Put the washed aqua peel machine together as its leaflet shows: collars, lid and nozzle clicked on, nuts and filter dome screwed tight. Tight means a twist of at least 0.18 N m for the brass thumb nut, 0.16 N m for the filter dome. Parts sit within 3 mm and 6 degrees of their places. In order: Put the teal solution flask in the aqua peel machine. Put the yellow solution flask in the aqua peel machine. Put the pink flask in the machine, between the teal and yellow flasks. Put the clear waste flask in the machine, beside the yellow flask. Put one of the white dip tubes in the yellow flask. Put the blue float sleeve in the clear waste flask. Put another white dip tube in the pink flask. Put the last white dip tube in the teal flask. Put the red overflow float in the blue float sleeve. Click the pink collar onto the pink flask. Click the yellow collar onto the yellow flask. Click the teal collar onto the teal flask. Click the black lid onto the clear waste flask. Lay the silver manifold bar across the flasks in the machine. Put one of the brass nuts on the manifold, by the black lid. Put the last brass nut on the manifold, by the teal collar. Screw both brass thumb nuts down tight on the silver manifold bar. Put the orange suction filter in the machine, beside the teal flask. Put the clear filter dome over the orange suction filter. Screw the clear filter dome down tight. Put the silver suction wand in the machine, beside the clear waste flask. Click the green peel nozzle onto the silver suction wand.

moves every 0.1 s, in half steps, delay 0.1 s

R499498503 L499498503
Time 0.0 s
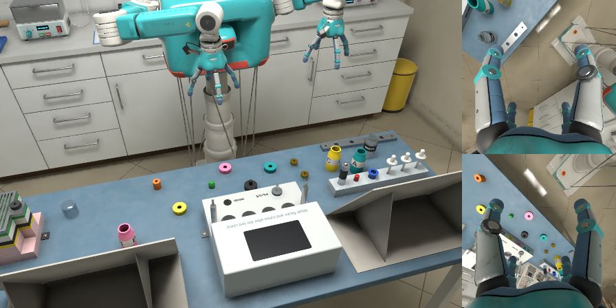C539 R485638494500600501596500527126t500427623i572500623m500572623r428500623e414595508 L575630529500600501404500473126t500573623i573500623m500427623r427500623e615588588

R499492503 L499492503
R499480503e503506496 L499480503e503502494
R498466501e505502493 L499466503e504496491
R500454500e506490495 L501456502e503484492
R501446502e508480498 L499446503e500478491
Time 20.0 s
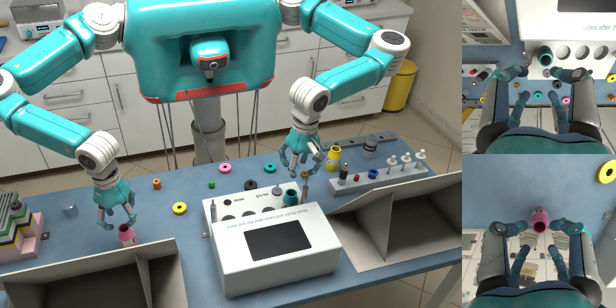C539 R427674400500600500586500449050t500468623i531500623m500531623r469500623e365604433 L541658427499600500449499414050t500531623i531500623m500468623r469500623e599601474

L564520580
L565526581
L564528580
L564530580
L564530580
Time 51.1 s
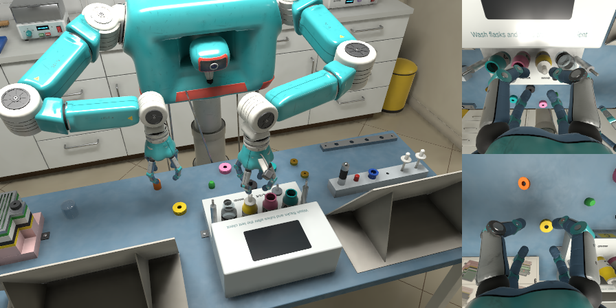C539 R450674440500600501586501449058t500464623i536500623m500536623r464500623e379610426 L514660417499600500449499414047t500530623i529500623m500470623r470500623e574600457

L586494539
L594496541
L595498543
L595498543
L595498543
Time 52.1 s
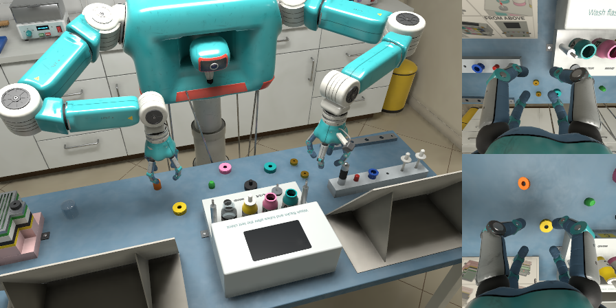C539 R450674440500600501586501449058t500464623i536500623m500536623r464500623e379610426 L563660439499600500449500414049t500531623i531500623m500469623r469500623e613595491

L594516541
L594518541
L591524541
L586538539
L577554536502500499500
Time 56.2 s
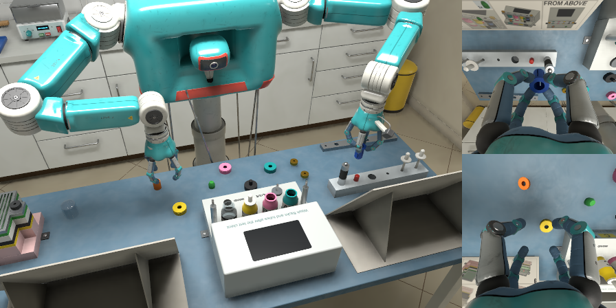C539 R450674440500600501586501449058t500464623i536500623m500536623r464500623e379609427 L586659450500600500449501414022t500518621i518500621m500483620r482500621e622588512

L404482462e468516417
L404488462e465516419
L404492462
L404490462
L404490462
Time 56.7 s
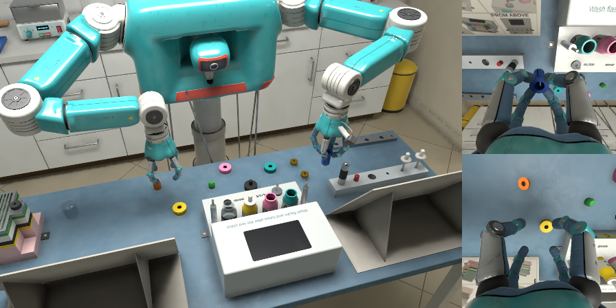C539 R450674440500600501586501449058t500464623i536500623m500536623r464500623e379610426 L559656439500600501449501414022t500518621i518500621m500483620r482500621e613593490

L404490462
L404490462
L404490462
L404490462
L404490462
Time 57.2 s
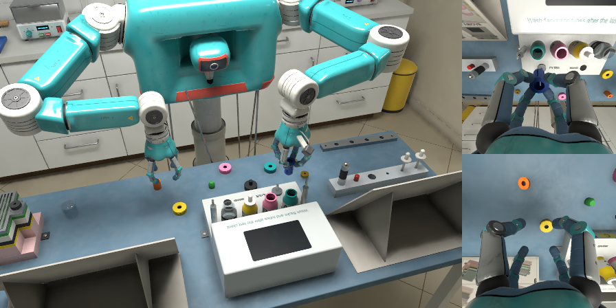C539 R450674440500600501586501449058t500464623i536500623m500536623r464500623e379610426 L533653428500600501449501414022t500518621i518500621m500483620r482500621e595596469

L404490462
L405494464
L405500464
L407506465
L423522470
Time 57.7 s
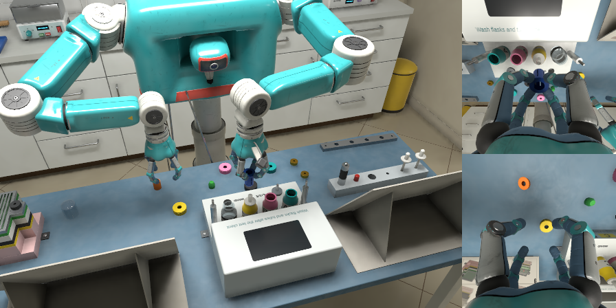C539 R450674440500600501586501449058t500464623i536500623m500536623r464500623e379610426 L506653417500600501449501414022t500518621i518500621m500483620r482500621e570597455

L441536477
L464538487
L485534497
L496520500
hold
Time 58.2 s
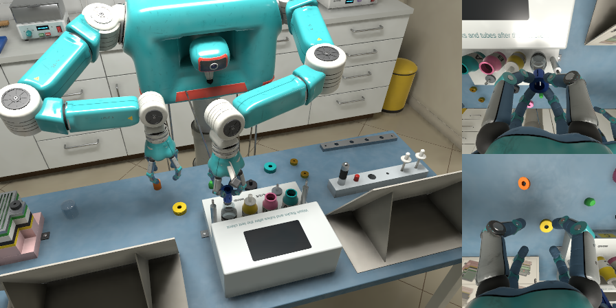C539 R450674440500600501586501449058t500464623i536500623m500536623r464500623e379610426 L495662412500600501449501414022t500518621i518500621m500483620r482500621e554601453

Li466501473m500533476r534501474
hold
L501498502
L503508501501500502500
L505516502500500504500
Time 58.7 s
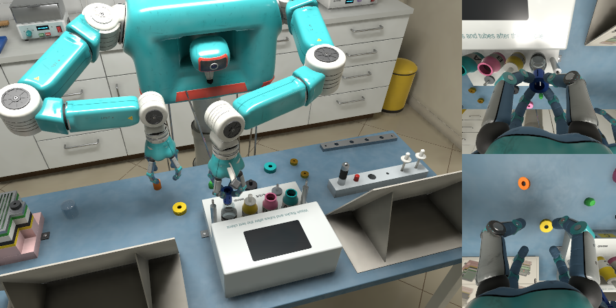C539 R450674440500600501586501449058t500464623i536500623m500536623r464500623e379610426 L495663412500600501449500414022t500518621i518500621m500483621r482500621e554602453

L505518502
L503516501
L498524501
L498532501
L499534503
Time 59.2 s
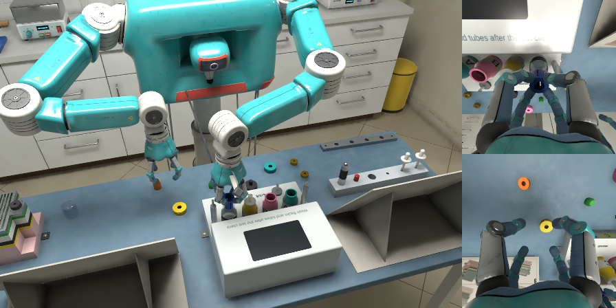C539 R450674440500600501586501449058t500464623i536500623m500536623r464500623e379610426 L495670412498600501449500414022t500518621i518500621m500483621r482500621e554605453

L499530503
L501516502
L501502502
hold
Li465501473r534501474
Lt500480488i472501481m500526483r528501482
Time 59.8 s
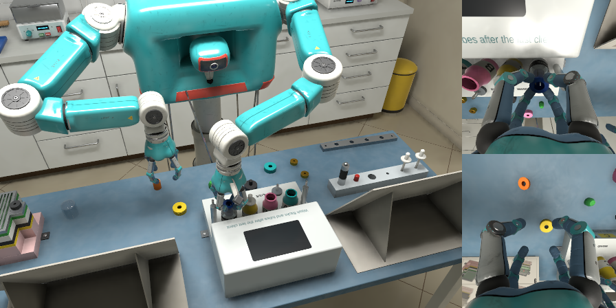C539 R450674440500600501586501449058t500464623i536500623m500536623r464500623e379610426 L496675412498600501449500414022t500518621i518500621m500483620r482500621e553608454

Lt500493497i489500496m500510496r511500496
Lt500501500i501500500m500499500r499500500
Lt500502500i502500500m500498500r498500500
Lt500503500i502500500m500498500r498500500
Lt500503500i503500500m500497500r497500500
hold
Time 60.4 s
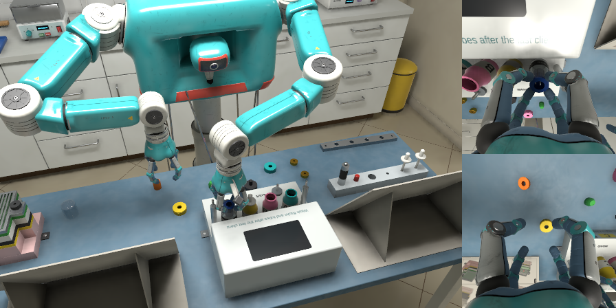C539 R450674440500600501586501449058t500464623i536500623m500536623r464500623e379610426 L496675412498600501449500414028t500522622i521500622m500480621r479500621e553608454

Li503500500m500497500r497500500
Lt500502501i504500501m500496501r496500501
Lt500503501i504500501m500495501r496500501
L498494501t500504501i504500501m500496501r496500501
L498480501m500497501
L499462503m500498501
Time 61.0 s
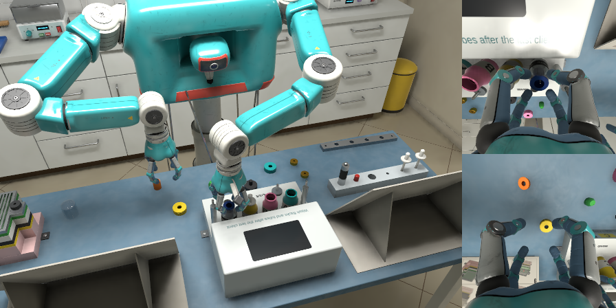C539 R450674440500600501586501449058t500464623i536500623m500536623r464500623e379610426 L496675412498600501449500414039t500526622i526500623m500474622r474500622e553608454

L502440504
L505426504t500497500i496500500m500503500r503500500
L517432507t500496500m500504500
L532448515i496500500m500504500r504500500
L555470523t500496500i497500500m500504500r504500500
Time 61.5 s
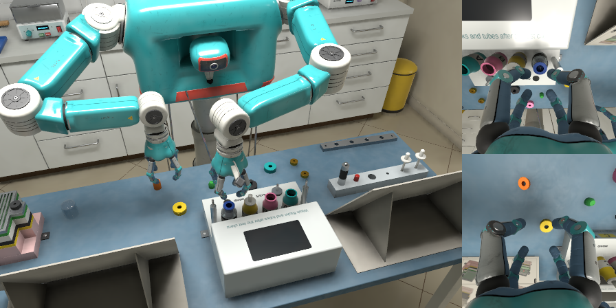C539 R450674440500600501586501449058t500464623i536500623m500536623r464500623e379610426 L497660413498600500449499414038t500525623i525500623m500474623r474500623e558600453

L575488531502500499500t500493497i489500496m500511496r511500496
L591498536t500498500i498500500m500502500r502500500
L596500538t500492497i487500495m500513495r512500495
L600502540t500502502i504500502m500496502r497500502
L600502540
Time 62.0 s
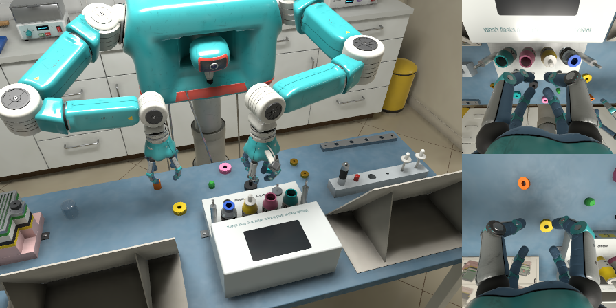C539 R450674440500600501586501449058t500464623i536500623m500536623r464500623e379610426 L518657421498600501449500414023t500519621i517500621m500483621r482500621e580598460

L597502540i507500503m500493503
L597502540
L599502539
L599502539499500498500
L599504539
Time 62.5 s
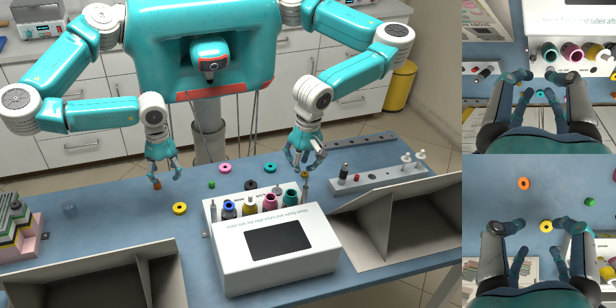C539 R450674440500600501586501449058t500464623i536500623m500536623r464500623e379610426 L543658430498600501449500414029t500521623i521500623m500479623r479500623e602597476

L599508539
L600510540
L599510539
L599512539
L599512539
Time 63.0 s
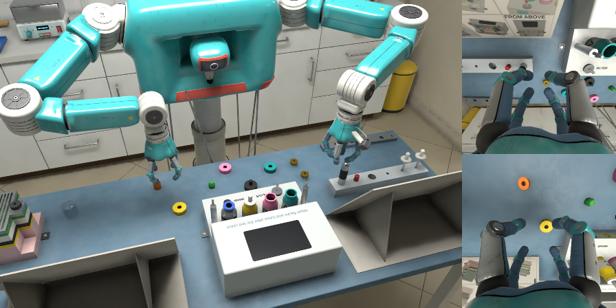C539 R450674440500600501586501449058t500464623i536500623m500536623r464500623e379610426 L574661442499600500449500414030t500521623i521500623m500479623r479500623e617593498

L599512539
L597510540
L597510540
L599510539501500497500
L599512539
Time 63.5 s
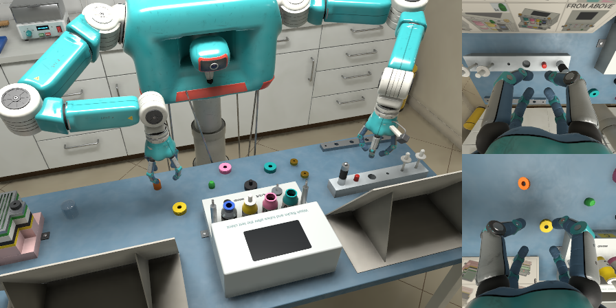C539 R450674440500600501586501449058t500464623i536500623m500536623r464500623e379610426 L601665452499600501449500414030t500521623i521500623m500479623r479500623e623588517

L599512539e503478541
L594512537
L582514532
L555520523
L532520515
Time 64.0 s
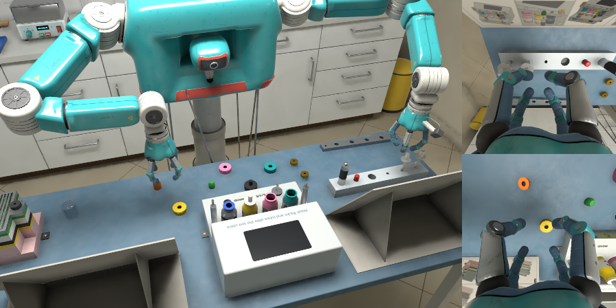C539 R450674440500600501586501448058t500464623i536500623m500536623r464500623e379609427 L627669462500600501449501414030t500521623i521500623m500479623r479500623e624584527

L513512507
L504502503
hold
hold
L496516502
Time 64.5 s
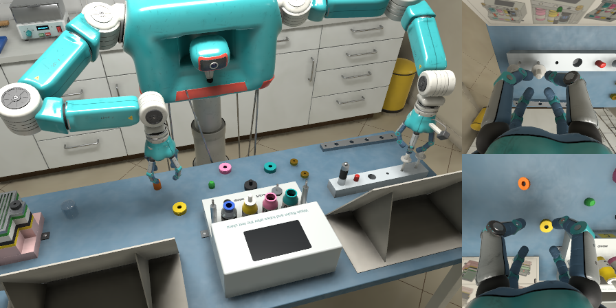C539 R450674440500600501586501449058t500464623i536500623m500536623r464500623e379609427 L631672464500600501449501414030t500521623i521500623m500479623r479500623e624585527

L496534502
L498536501
L500528500
L498514501
L499502503
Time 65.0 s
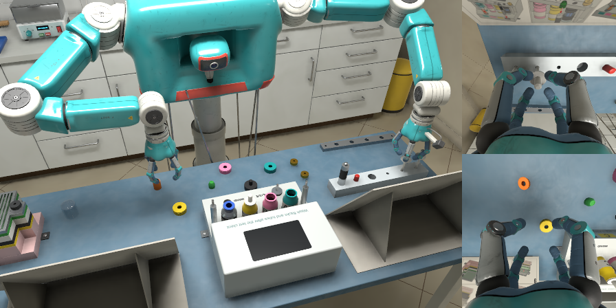C539 R450674440500600501586501449058t500464623i536500623m500536623r464500623e379609427 L631680464500600501449501414030t500521623i521500623m500479623r479500623e624589525

hold
Lt500496500i496500500m500504500r503500500
Lt500488500i489500500m500511500r511500500
Lt500492497i488500495m500512495r511500496
Lt500498500i497500500m500503500r502500500
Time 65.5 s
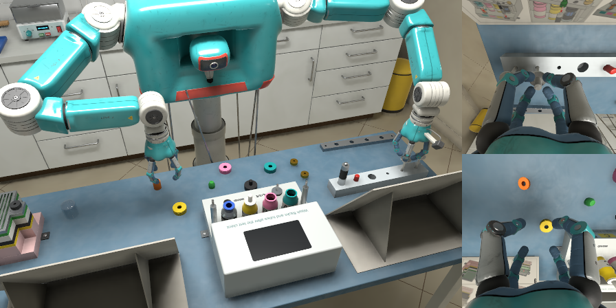C539 R450674440500600501586501449058t500464623i536500623m500536623r464500623e379609427 L631680464500600501449501414022t500517623i518500624m500482624r482500623e624590525

Lt500497501i496500501m500504501r503500501
Lt500498501i504500502m500501502r496500502
Lt500496498i495500498m500505498r505500498
Lt500484490i476500485m500523485r523500486
L500494500t500476482i465500472m500534472r534500473
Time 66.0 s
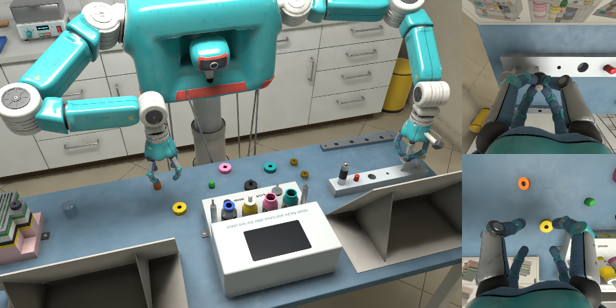C539 R450674440500600501586501449058t500464623i536500623m500536623r464500623e379609427 L631680464500600501449501414009t500511623i511500622m500489623r488500622e624590525

L500480500t500475481i466500471m500534470r533500472
L498464501t500476482i468500472m500533471r532500473
L498450501t500477483i468500473m500532472r531500474
L498440501
L493434499m500532473
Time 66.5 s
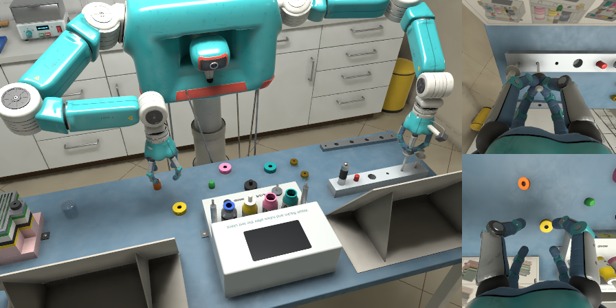C539 R450674440500600501586501449058t500464623i536500623m500536623r464500623e379609426 L631672464500600501449501414005t500509622i509500621m500491622r490500621e624586527

L484434495
L466442486
L446452478
L426462471
L412470465
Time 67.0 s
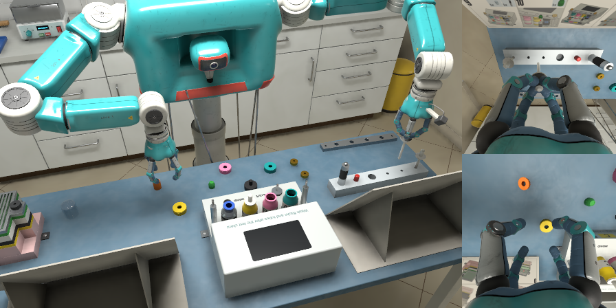C539 R450674440500600501586501449058t500464623i536500623m500536623r464500623e379609426 L621657460500600501449501414005t500509622i509500621m500491622r490500621e624580528

L406472463
L404472462e496504453
L404472462e493506443
L404472462t500478484i469500474r531500475
L406472463
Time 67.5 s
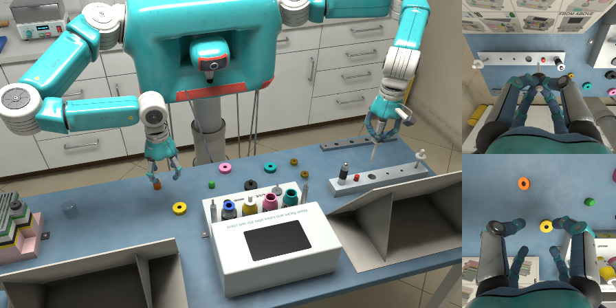C539 R450673440500600501586501448058t500464623i536500623m500536623r464500623e379610426 L595649449500600501449501414005t500509622i509500621m500491622r490500621e623582516

L406472463
L405472461
L404472462
L405472464
L406472463m500531474
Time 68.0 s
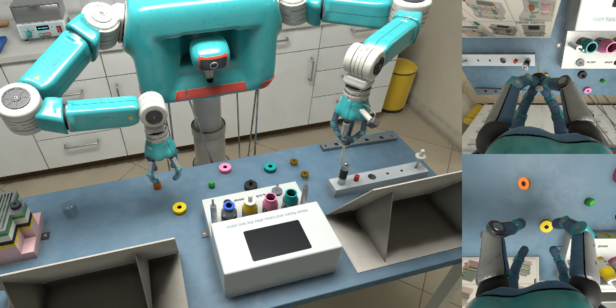C539 R450674440500600501586501448058t500464623i536500623m500536623r464500623e379609427 L569643438500600501449501414005t500509622i509500621m500491622r491500621e616585496

L406474463
L407476465e443494426
L418484468e448496439
L429496472e451500449
L425512473
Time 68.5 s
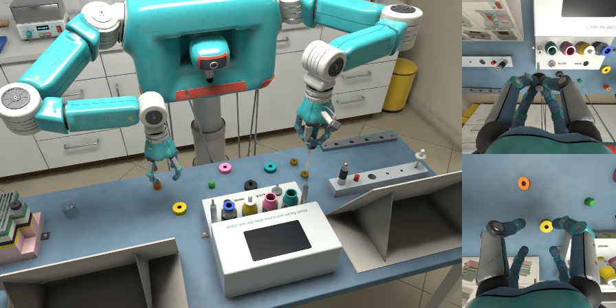C539 R450674440500600501586501449058t500464623i536500623m500536623r464500623e379609427 L545638428500600501449501414005t500509622i509500621m500491622r491500621e602585475

L418524468498500501500
L418534468
L427538473
L452538482
L476532492
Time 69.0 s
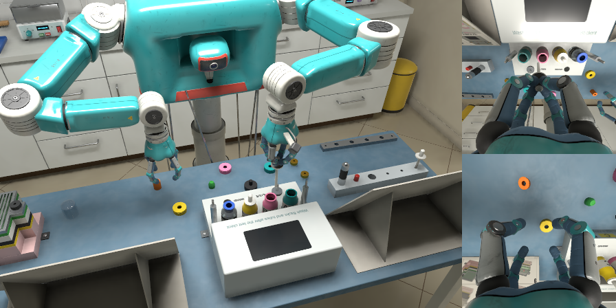C539 R450674440500600501586501449058t500464623i536500623m500536623r464500623e379609426 L525646420500600501449501414005t500509622i509500621m500491622r491500621e585590462

L490518498
hold
hold
Lt500479485i469500473r531500474
hold
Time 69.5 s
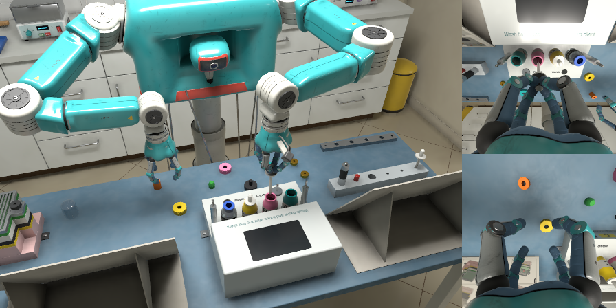C539 R450674440500600501586501449058t500464623i536500623m500536623r464500623e379609426 L523650419500600500449500414005t500509622i509500621m500491622r491500621e582593460

L501498502
hold
L502498504
hold
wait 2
L501506502501500502500
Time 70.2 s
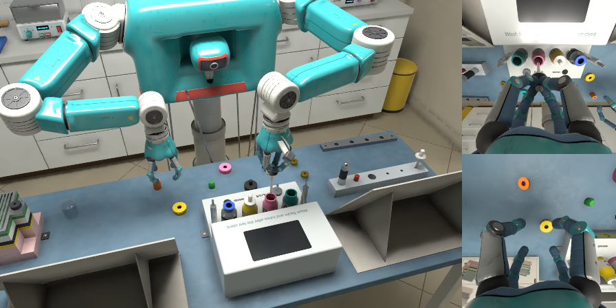C539 R450674440500600501586501449058t500464623i536500623m500536623r464500623e379610426 L523650419500600500449500414005t500509622i509500621m500491622r491500621e582593460

L503512501500500504500
L503514501
L501516502
L499522503
L499530503
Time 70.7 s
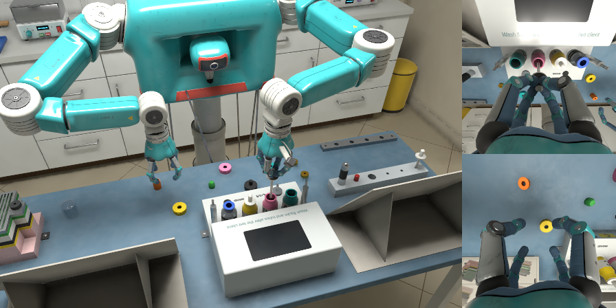C539 R450674440500600501586501449058t500464623i536500623m500536623r464500623e379609426 L524654419498600501449499414005t500509622i509500621m500491622r491500621e583595461

L499540503
L501548502
L501550502i468501472m500531475r531501473
L501548502
L498538501
